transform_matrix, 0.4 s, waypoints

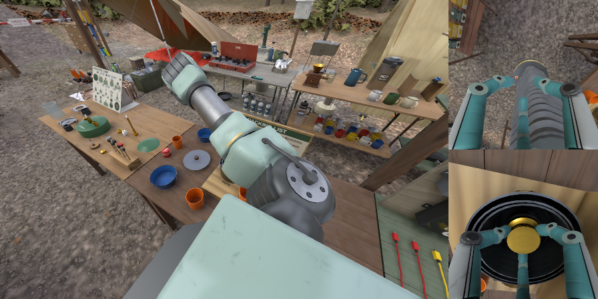R 265 -507 72, 0 0 -100, -34 -94 0, 48, tips 0 -31 145, 29 15 145, -28 16 145. L 352 332 383, 0 0 -100, 86 -50 0, 40, tips 0 28 147, 24 -14 147, -24 -14 147. Base. Head -59 45. Camera 66 -66 674, 36 -61 -71, -86 -51 0
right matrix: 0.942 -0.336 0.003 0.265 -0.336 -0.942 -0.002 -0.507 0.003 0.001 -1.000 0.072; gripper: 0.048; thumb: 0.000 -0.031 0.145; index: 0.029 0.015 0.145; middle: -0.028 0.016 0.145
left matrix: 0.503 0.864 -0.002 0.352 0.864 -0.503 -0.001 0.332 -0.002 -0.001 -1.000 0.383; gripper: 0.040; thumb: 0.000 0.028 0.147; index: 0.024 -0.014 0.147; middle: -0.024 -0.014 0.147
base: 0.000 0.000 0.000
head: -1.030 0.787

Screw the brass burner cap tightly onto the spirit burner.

right matrix: 0.941 -0.339 0.001 0.265 -0.339 -0.941 0.002 -0.508 0.000 -0.002 -1.000 0.073; gripper: 0.051; thumb: 0.000 -0.033 0.145; index: 0.031 0.016 0.145; middle: -0.030 0.016 0.145
left matrix: 0.503 0.864 -0.002 0.353 0.864 -0.503 0.000 0.330 -0.001 -0.002 -1.000 0.383; thumb: 0.000 0.027 0.147
